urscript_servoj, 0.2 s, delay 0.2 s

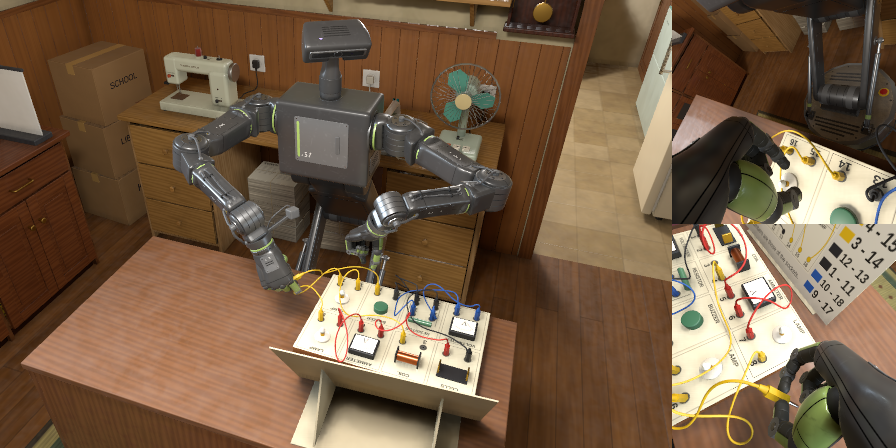R joints 93 12 -100 72 110 -61 27, 485 63 909, -54 8 -84, 71 59 -39, 0, tips 19 35 106, 23 56 108, 6 45 63, -10 43 56, -22 42 51. L joints 79 62 -77 111 114 -87 -78, 368 227 929, 13 9 -99, 58 80 15, 12, tips 15 -28 124, 15 -66 125, 6 -44 74, -10 -40 66, -22 -39 59. Torso joints 382. Base. Camera 1437 488 1827, -77 -25 -58, -32 95 1
servoj([1.6146, 0.2144, -1.7439, 1.2580, 1.9121, -1.0623, 0.4754]) # right
rq_move(254) # right
set_thumb([0.019, 0.035, 0.106]) # right
set_index([0.023, 0.056, 0.108]) # right
set_middle([0.006, 0.045, 0.063]) # right
set_ring([-0.010, 0.043, 0.056]) # right
set_little([-0.022, 0.042, 0.051]) # right
servoj([1.3826, 1.0751, -1.3361, 1.9408, 1.9818, -1.5100, -1.3646]) # left
rq_move(224) # left
set_thumb([0.015, -0.028, 0.124]) # left
set_index([0.015, -0.066, 0.125]) # left
set_middle([0.006, -0.044, 0.074]) # left
set_ring([-0.010, -0.040, 0.066]) # left
set_little([-0.022, -0.039, 0.059]) # left
set_torso([0.382])
set_base([0.000, 0.000, 0.0000])

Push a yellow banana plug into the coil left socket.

servoj([1.6159, 0.2138, -1.7447, 1.2608, 1.9109, -1.0608, 0.4791]) # right
rq_move(255) # right
set_thumb([0.022, 0.047, 0.099]) # right
set_index([0.021, 0.045, 0.101]) # right
servoj([1.4549, 0.9014, -1.3183, 2.0037, 1.8192, -1.6328, -1.6035]) # left
set_little([-0.021, -0.039, 0.060]) # left
